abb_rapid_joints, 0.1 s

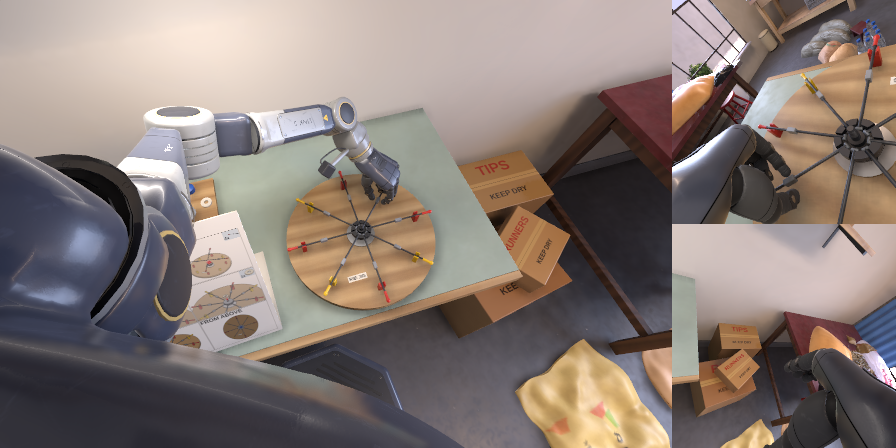R joints 91 85 -41 108 91 -102 14, 363 -402 1252, 0 0 -100, 100 0 0, 96, tips 15 -12 123, 21 106 124, 4 106 125, -13 107 122, -28 104 102. L joints 33 61 -98 51 -64 57 91, 526 116 828, 1 -5 -100, 2 100 -5, 7, tips 15 -31 125, 15 -62 125, 7 -43 74, -10 -40 66, -21 -39 59. Torso joints 664. Base. Head 25 62. Camera 92 26 1506, 42 20 -88, 42 -91 0
T_ROB_R: MoveAbsJ [91.2,84.8,-41.3,108.5,90.5,-102.1,14.2], vmax, fine, tool0;
T_ROB_R: g_MoveTo 96.0;
T_ROB_R: Set_thumb [14.9,-12.1,123.1];
T_ROB_R: Set_index [21.1,105.7,124.2];
T_ROB_R: Set_middle [3.9,106.3,125.3];
T_ROB_R: Set_ring [-12.5,106.7,121.6];
T_ROB_R: Set_little [-28.1,104.4,102.2];
T_ROB_L: MoveAbsJ [32.7,61.4,-97.7,50.5,-64.4,57.4,90.7], vmax, fine, tool0;
T_ROB_L: g_MoveTo 6.5;
T_ROB_L: Set_thumb [14.8,-31.2,124.8];
T_ROB_L: Set_index [15.5,-62.1,125.5];
T_ROB_L: Set_middle [6.6,-43.2,74.4];
T_ROB_L: Set_ring [-10.1,-40.5,65.6];
T_ROB_L: Set_little [-21.4,-38.7,59.5];
Set_torso [663.6];
Set_base [0.0,0.0,0.0];
Set_head [25.1,62.0];

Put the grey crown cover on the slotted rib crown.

T_ROB_R: Set_thumb [14.9,-12.0,123.1];
T_ROB_L: MoveAbsJ [34.8,64.3,-98.2,55.5,-64.7,58.1,94.5], vmax, fine, tool0;
T_ROB_L: Set_thumb [14.9,-31.9,124.9];
T_ROB_L: Set_index [15.2,-61.8,125.4];
T_ROB_L: Set_middle [6.6,-43.3,73.7];
T_ROB_L: Set_ring [-10.1,-40.4,65.8];
T_ROB_L: Set_little [-21.2,-38.8,59.5];
Set_base [-0.1,0.0,0.0];
Set_head [25.0,61.9];
